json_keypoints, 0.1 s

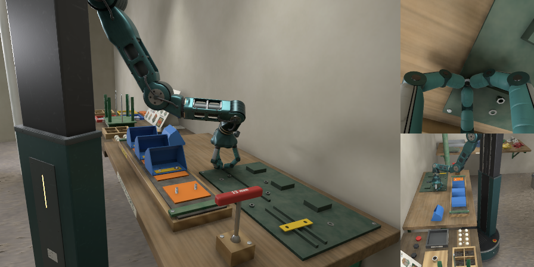R 312 -328 864, 0 0 -100, -65 -76 0, 11, tips 0 -14 136, 12 7 136, -12 7 136. Base. Camera -544 -682 1242, 85 45 -26, 48 -88 4
{"arm": {"points": [311.4, -328.3, 983.9, 321.9, -316.6, 863.9, 302.0, -340.1, 863.9], "thumb": [0.0, -13.5, 136.1], "index": [11.8, 6.8, 136.1], "middle": [-12.0, 7.0, 136.1]}, "base": [0.0, 0.0, 0.000]}

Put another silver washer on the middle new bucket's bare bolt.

{"arm": {"points": [311.2, -328.6, 984.0, 323.4, -315.1, 864.1, 300.3, -342.3, 864.0], "thumb": [0.0, -15.7, 136.1], "index": [14.4, 8.4, 136.1], "middle": [-14.1, 8.0, 136.1]}}
